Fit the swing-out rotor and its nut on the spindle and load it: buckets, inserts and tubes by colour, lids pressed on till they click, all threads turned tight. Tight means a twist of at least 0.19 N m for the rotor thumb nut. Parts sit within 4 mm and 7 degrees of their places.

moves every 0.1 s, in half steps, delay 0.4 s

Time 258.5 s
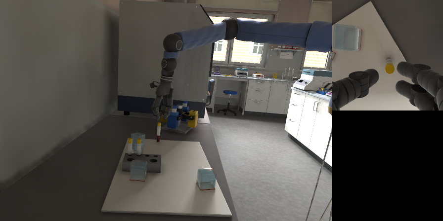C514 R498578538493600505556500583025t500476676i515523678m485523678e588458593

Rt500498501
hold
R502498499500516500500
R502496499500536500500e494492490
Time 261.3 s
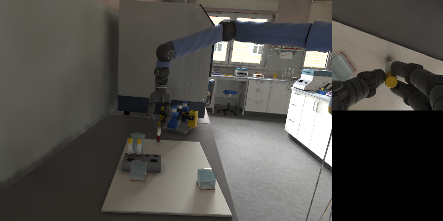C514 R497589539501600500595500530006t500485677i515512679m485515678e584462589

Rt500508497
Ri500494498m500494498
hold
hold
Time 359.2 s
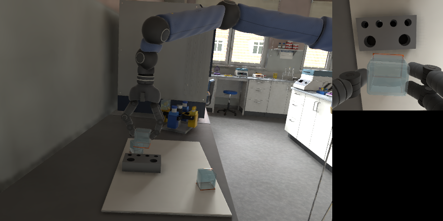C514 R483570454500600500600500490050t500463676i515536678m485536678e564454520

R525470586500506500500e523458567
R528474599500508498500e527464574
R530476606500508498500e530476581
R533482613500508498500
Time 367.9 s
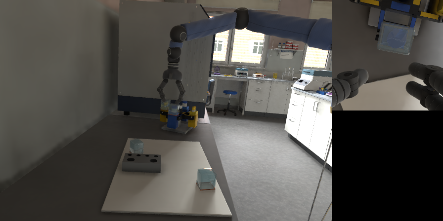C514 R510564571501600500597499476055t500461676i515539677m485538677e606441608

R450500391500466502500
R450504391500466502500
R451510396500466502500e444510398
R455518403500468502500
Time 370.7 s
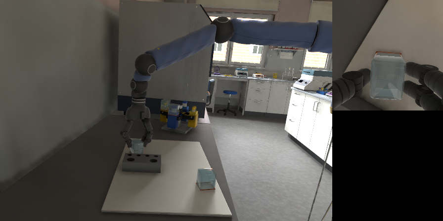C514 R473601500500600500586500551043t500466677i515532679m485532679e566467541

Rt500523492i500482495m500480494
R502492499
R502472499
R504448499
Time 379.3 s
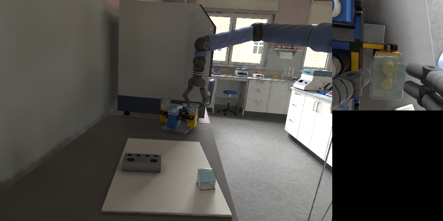C514 R549573598499600501592501460048t500464676i515536678m485535678e645455638

R498496380500520500500m500501500e437482462
R498496372500520500500i500501501
R497496366498522500500t500499500i500501500
R499498366498522500500i500501500e423492444
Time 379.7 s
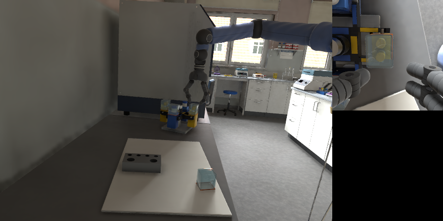C514 R549564587499600501589501454054t500462676i515537678m485539678e641450635

R498498370498522500500e424488441
R496496370498522500500e423494436
R497496368498522500500e424496432
R496498370498522500500e427496429
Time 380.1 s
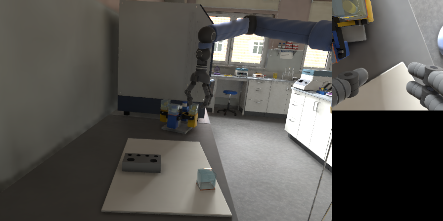C514 R547564560499600502580502440057t500460677i515539678m485540678e626446626

R497498368498522500500e426498423
R498500370498522500500e429500419
R496500370498522501500e432504416
R496500371498522501500e436508415
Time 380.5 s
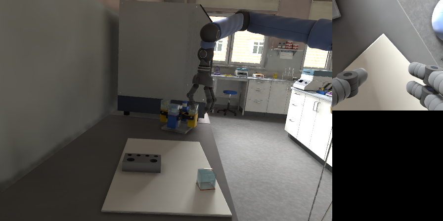C514 R546564532500600502569501428058t500459677i515539678m485540678e609443611

R496504370498522500500e435512404
R498508370498522500500e439516403
R498512370498522500500e443520402
R497516374500522502500e448518399
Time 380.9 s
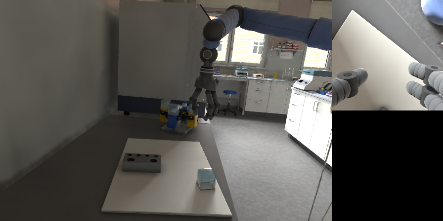C514 R545565500500600501554501416058t500459677i515539678m485540678e589442587

R497520382500520502500e457494395
R499524393498518501500e465494397
R498526407498516501500e471514415
R499534418498514500500e474534430
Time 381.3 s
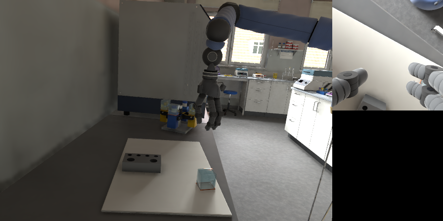C514 R543567473501600501539501408058t500459677i515539678m485540678e576445564

R498536432498510500500
R499538442500508502500
R501544455500508502500
R502546466500506502500
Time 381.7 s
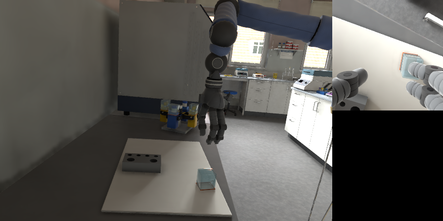C514 R542573450500600501527501404058t500459677i515539678m485540678e569446543

R501544478
R501538488500502502500e495526488
R503522495
R503504497
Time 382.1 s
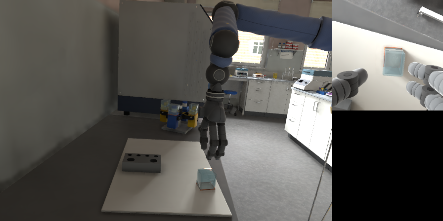C514 R542581440501600501521501402058t500459677i515539678m485540678e566452535

hold
hold
R502520500498498500500
R504542501498496500500
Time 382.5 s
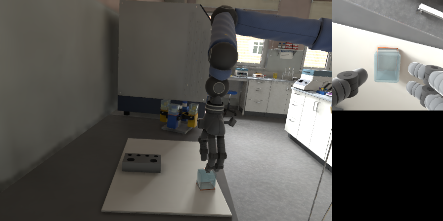C514 R542590437500600501519501402058t500459677i515539678m485540678e565457531

R504552501
R502542500t500504500i500496500m500495500
R502526499t500512500i500488500m500488500
Rt500512500m500487500
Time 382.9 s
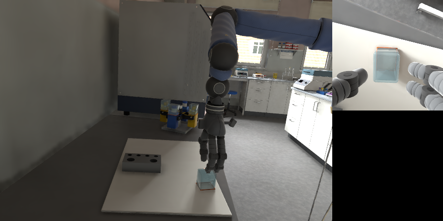C514 R542593437500600500520500402058t500459677i515539678m485540678e565461532

R502500499t500501500i500499500m500499500
R502500499t500505498i500497499m500496498
Rt500515495i500490497m500489496
Rt500524491i500483494m500482494
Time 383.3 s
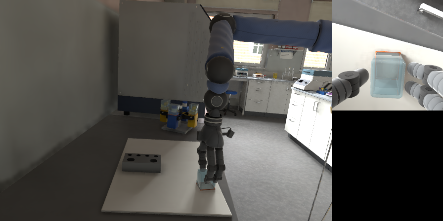C514 R542601437500600500521500402045t500466677i515533678m485533679e564465531

Ri500484495
Rt500524492i500482495m500481495
R502492499
R502472499e501480502
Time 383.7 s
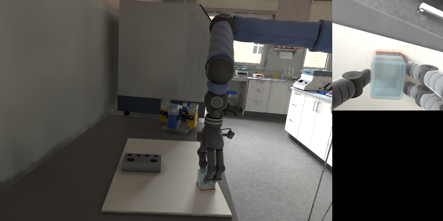C514 R542601437500600500521500402041t500467676i515532678m485531678e564465531

R502448499
R502422499
R502406500
R502410509e510446519
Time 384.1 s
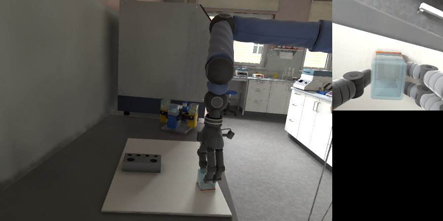C514 R542601437500600500521500402040t500468676i515531677m485531678e564465531

R503426515e510454519
R502438525500502498500e511464529
R501446531500504498500e512472536
R500448543500506500500e516472545
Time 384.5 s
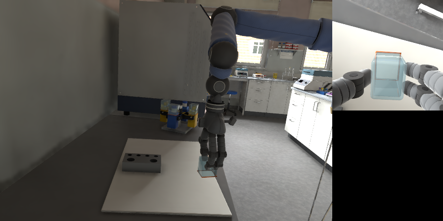C514 R542586437500600499521500402040t500468676i515531677m485531678e566455534

R501448556500506500500e520470554
R502452568500506500500
R500456576500506498500
R501464582502508499500
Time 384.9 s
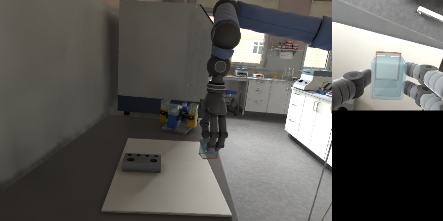C514 R542572443500600499519499402040t500468676i515531677m485531678e568446540

R500466586502510500500e536462566
R498470594502510500500e543448568
R499472598500510498500e546464575
R500476605500510498500e547488585
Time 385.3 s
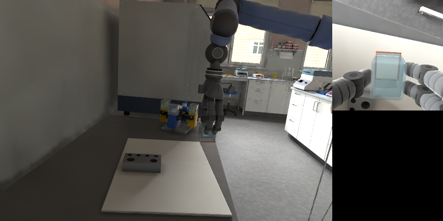C514 R542561460500600499514499401040t500468676i515531677m485531678e575439559

R498480611500510500500e549498586
R499484617502512500500e553502587
R500486621502512500500e557506588
R500486621502512500500e560508584
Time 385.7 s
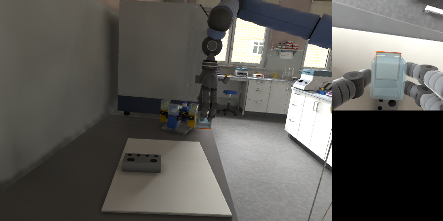C514 R541556478500600499508499400040t500468676i515531677m485531678e583431571

R500490621502512499500e561510580
R498492621502512499500e562514577
R498494621502512500500e563516573
R499498623502514500500e564518569
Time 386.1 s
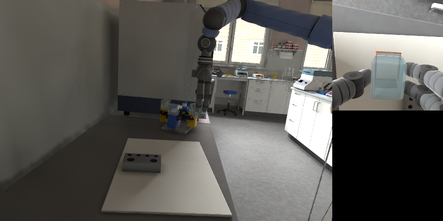C514 R540553504500600499499499400040t500468676i515531677m485531678e595431591

R499496623502514500500e561518562
R500496621502512500500e559520555
R497496623502512500500e558518551
R499498623502512500500e555522546
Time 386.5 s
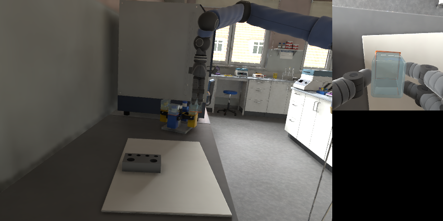C514 R540552534500600499489499401040t500468676i515531677m485531678e613434612

R499496625502512500500e550522541
R499498623502512500500e547520536
R497498623502512500500
R498500621502512500500
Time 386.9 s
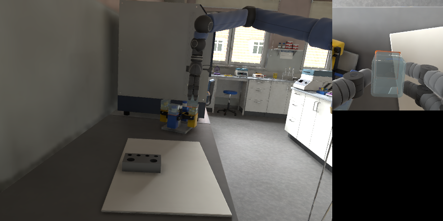C514 R539552561500600499479499402040t500468676i515531677m485531678e626438623

R499502623502512500500e532518522
R499504625502512500500
R498504621504512501500
R498508613504512501500
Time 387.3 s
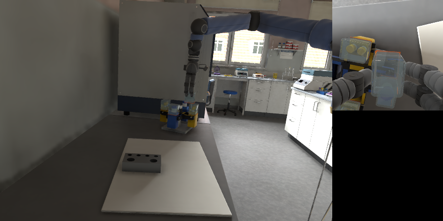C514 R539553589500600499471499404040t500468676i515531677m485531678e637443631

R497510596502510500500
R500516570502508500500
R500518541
R500510516504502501500
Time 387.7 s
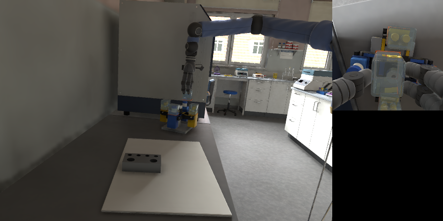C514 R538554613500600499463499407040t500468676i515531677m485531678e642445635

hold
hold
hold
hold
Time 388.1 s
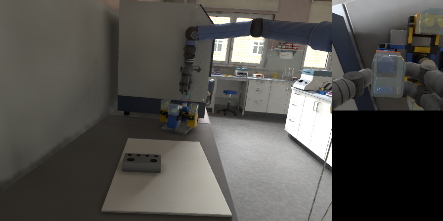C514 R538559630500600499458499409040t500468676i515531677m485531678e644449636

R500512498
R500530498498500501500
R501542496
R501544496t500522493i500481495m500480494
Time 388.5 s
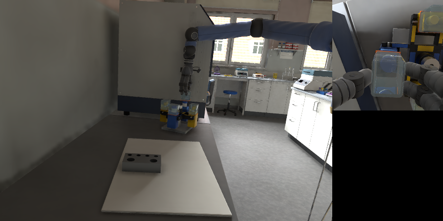C514 R538559630500600500458500409040t500468676i515531677m485531678e644449636

R503536497
R502522499
R503508497
R503498497
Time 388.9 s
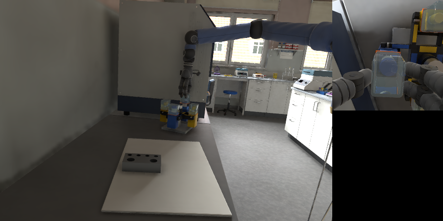C514 R537566630500600499458499409040t500468676i515531677m485531678e643452636

hold
hold
hold
R502496499500502500500
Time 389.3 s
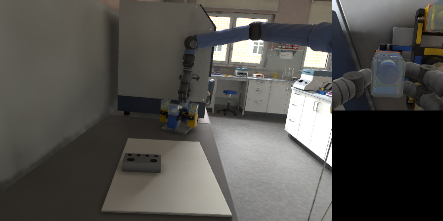C514 R537571630500600499458499409040t500468676i515531677m485531678e642454636

R503498497
R503504497
R503508497498500500500
R500508498
R502506499e483498492
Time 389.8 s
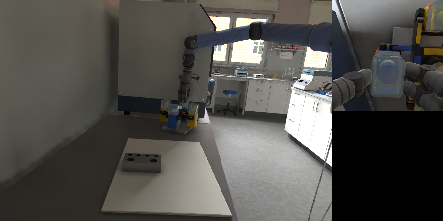C514 R537571630500600499457499410040t500468676i515531677m485531678e642454636

R502508499e485498492
R502512499e489506495
R504516499
R504520499
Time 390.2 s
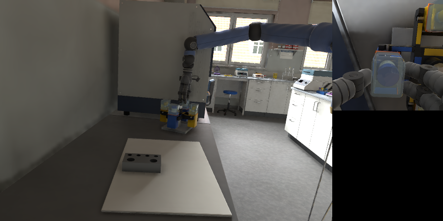C514 R537573630500600498457498410040t500468676i515531677m485531678e641454636

R504522499
R504524499
hold
hold
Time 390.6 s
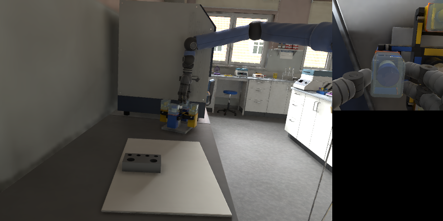C514 R537573629500600498457499410040t500468676i515531677m485531677e641454636

R504510499
R504500499
R504494499
R504490499
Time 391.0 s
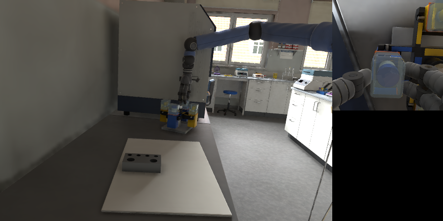C514 R537574629500600499457499410040t500468675i515531677m485530677e640454635

Rt500524492i500483495m500482495
hold
hold
R503492497
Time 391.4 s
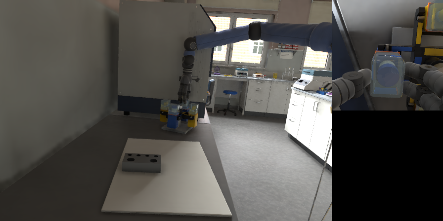C514 R537573630500600498457499410040t500467676i515530677m485530677e641454636

R500494498
R500498498
R500500498t500518495i500487497m500486497
R502498499t500506499i500496499m500495499
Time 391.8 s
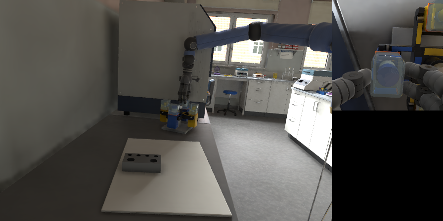C514 R537573630500600498457498410040t500467676i515530677m485530677e642454636

Rt500499500i500501500m500501500
R502498499t500498500i500502500m500502500
Rt500497500i500503500m500503500
hold
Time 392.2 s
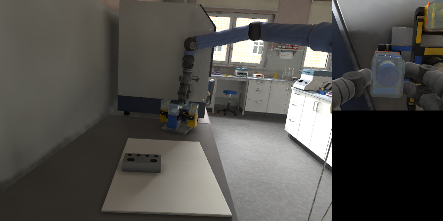C514 R537573630500600498457498410041t500467676i515531677m485531677e641454636

hold
Ri500501500m500502500
R505492497t500499500i500502500
R503472497
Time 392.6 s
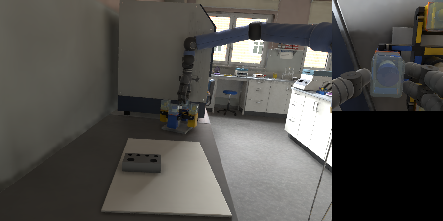C514 R537573630500600498457498410046t500465676i515533678m485533678e641454636

R503452497m500501500
R501438496
R502434492t500495500i500505500m500505500e492474492
R496440483t500487500i500513500m500513500e484472488
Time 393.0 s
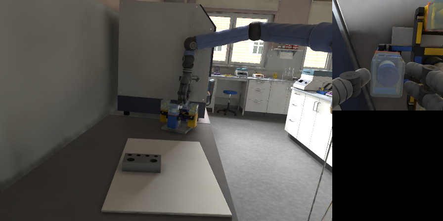C514 R537571630500600498457498410050t500463676i515536678m485535678e642453636

R491448471t500479500i500521500m500521500e480482487
R487458460t500482500i500518500m500518500
R484464449t500489500
R477466435
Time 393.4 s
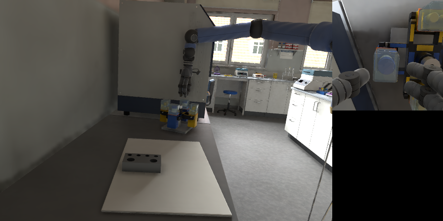C514 R537559628500600498457498410060t500458676i515541678m485540678e643448636

R470466421
R465470405e441474461
R460474392
R459478387
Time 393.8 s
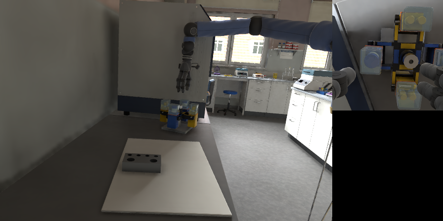C514 R533552620500600498457498410094t500441676i515557678m485557678e640446634

R460484385500500500500
R459488387e429486444
R457490387e430484440
R459490389
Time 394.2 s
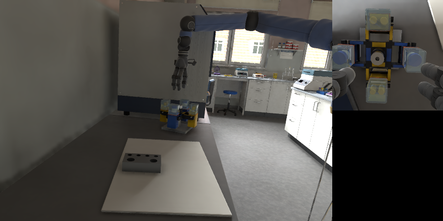C514 R523546596500600499457499410095t500440676i515558678m485558678e627440624

R463492397
R472494421
R484498449
R493496476
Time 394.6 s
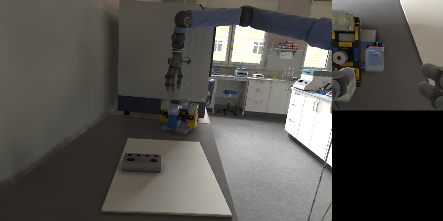C514 R514544572500600499457499410095t500440676i515558678m485558678e613436612

hold
hold
hold
hold
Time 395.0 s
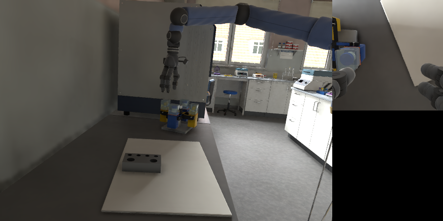C514 R509544560500600499457499410095t500440676i515558678m485558678e606436606

hold
hold
hold
hold
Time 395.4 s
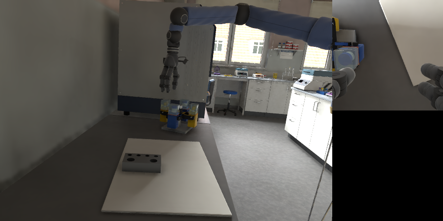C514 R509544560500600498457499410095t500440676i515558678m485558678e606436606

hold
hold
hold
hold
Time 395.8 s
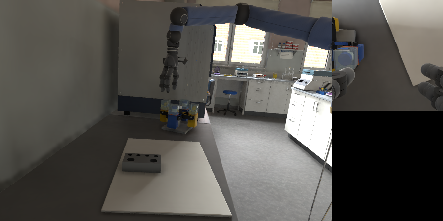C514 R509544560500600498457499410095t500440676i515558678m485558678e606436606

hold
hold
hold
hold
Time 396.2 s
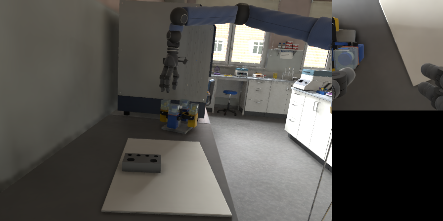C514 R509544560500600498457499410095t500440676i515558678m485558678e606436606

done
